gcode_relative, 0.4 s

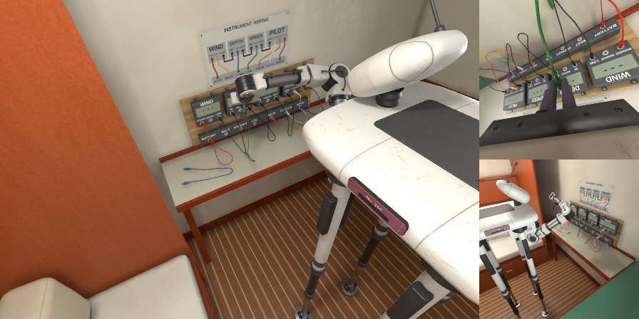R 709 152 1122, 63 -22 -75, 32 95 0, 11. Base. Camera -185 524 1705, 69 -24 -68, -42 -90 -11

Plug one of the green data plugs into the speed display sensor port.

G91 G1 X15.2 Y0.8 Z93.3 A-1.4 B-4.6 C13.7 S0.4
